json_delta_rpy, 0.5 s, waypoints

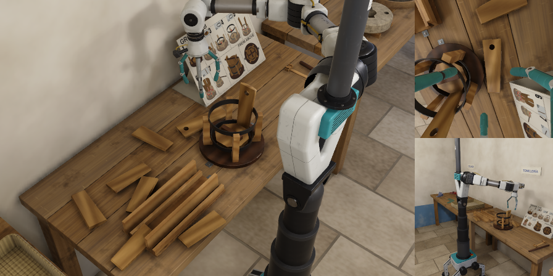R 593 -249 216, -9 -2 -100, 66 -75 -5, 109, tips 0 -61 199, 52 30 199, -52 31 200. Base. Camera -389 896 1459, 45 -54 -71, -77 -64 0

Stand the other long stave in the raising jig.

{"arm": {"position": {"x": 42.1, "y": 24.1, "z": -178.7}, "rotation": {"roll": 1.2, "pitch": -5.2, "yaw": 33.8}, "thumb": {"thumb_x": 0.0, "thumb_y": 0.3, "thumb_z": -0.1}, "index": {"index_x": 0.2, "index_y": -0.1, "index_z": 0.0}, "middle": {"middle_x": -0.3, "middle_y": -0.3, "middle_z": 0.0}}, "base": {"forward": 0.0, "left": -0.2, "turn_left": 0.0}}
